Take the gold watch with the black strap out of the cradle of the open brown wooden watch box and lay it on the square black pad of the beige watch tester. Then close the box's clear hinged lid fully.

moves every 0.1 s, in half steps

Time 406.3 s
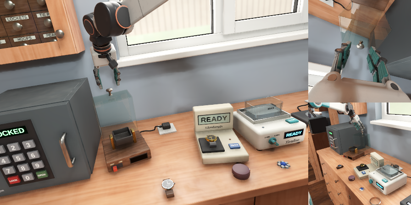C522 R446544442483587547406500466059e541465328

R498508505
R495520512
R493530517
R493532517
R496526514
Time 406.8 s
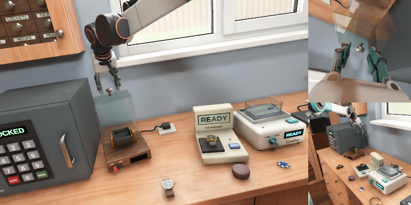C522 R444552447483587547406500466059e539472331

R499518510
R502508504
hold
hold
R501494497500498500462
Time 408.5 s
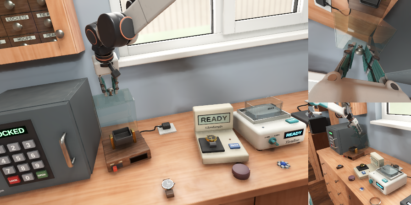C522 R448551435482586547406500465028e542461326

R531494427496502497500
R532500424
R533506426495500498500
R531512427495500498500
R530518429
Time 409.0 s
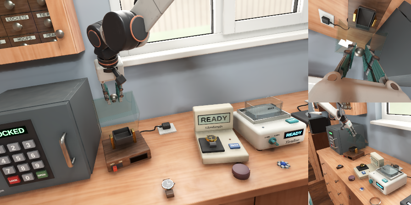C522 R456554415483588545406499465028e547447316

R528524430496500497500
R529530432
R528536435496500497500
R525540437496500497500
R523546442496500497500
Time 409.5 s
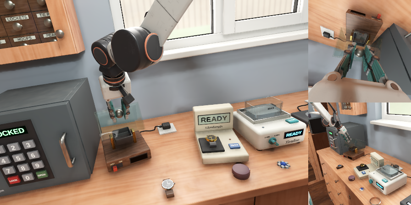C522 R462565398483588544406500465028e548442310

R523550447
R522554452495502498500
R520552462
R515540474
R512528484497502495504
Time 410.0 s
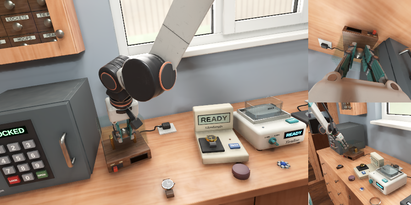C522 R466579387483589542406499465027e544445310

R509520491
R507518492
R508516494
R506514494
R505508497497500499500
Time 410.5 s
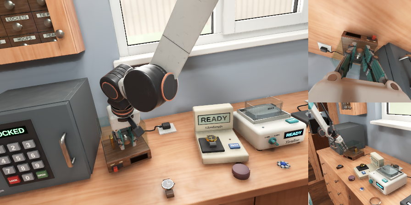C522 R467583385484590542406500465026e542447310

hold
hold
R504500500500502500533
hold
hold
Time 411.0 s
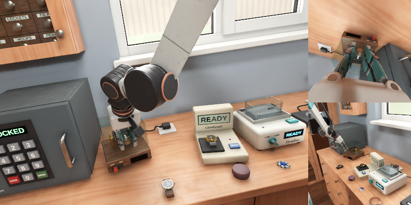C522 R467584385485590541406500465038e542448311

hold
hold
hold
R501494497
R504484491
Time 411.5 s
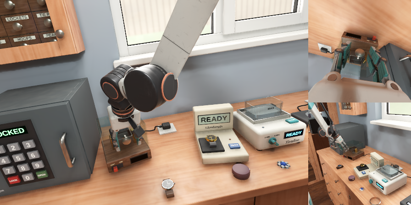C522 R467583385485590541406500466060e542448311

R508468485500500500518
R510444481
R508424482500500500540
R507416487500500500535
R504420495500500500524
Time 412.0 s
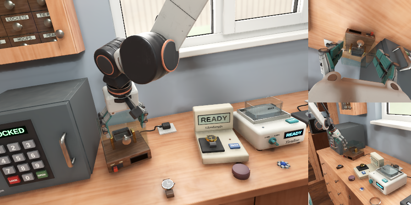C522 R469566381485590541406500466103e550437304

R502438499
R502460499
R502480499
hold
hold
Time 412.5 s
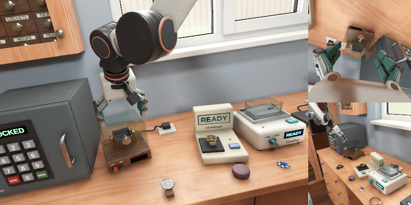C522 R468559381485590541406500466110e554433301

hold
hold
hold
hold
hold
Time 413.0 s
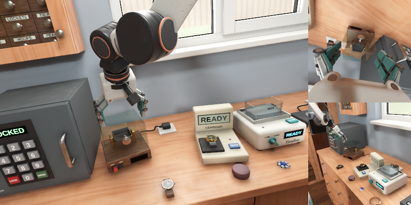C522 R468559381485590541406500466110e554433301

hold
hold
hold
hold
hold
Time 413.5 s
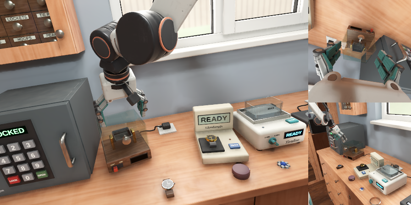C522 R468559381485590541406500466110e554433301

done
